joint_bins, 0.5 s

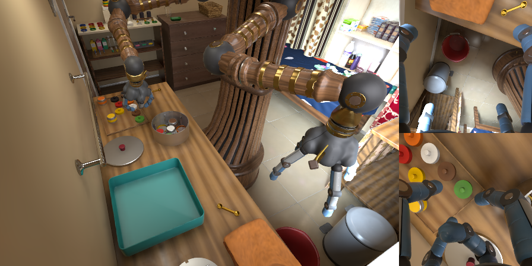R joints 33 82 -109 100 78 -91 -3, 620 -179 127, -10 -31 -95, 26 91 -32, 19, tips 0 -65 179, 34 0 179, 0 -26 113, -35 0 179. L joints -2 77 81 95 -77 -100 44, 556 675 283, 0 0 -100, 70 -71 0, 195, tips 0 110 179, 110 0 179, 0 -110 179, -110 0 179. Torso joints 383. Base. Camera 1066 709 798, -53 -52 -67, -71 71 1

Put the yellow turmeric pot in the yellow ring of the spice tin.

146 140 116 113 110 154 31 25 128 128 128 128 128 128 128 128 128 128 128 128 128 129 127 128 127 127 128 255 128 128 128 128 128 128 128 128 128 128 128 128 124 128 128 128
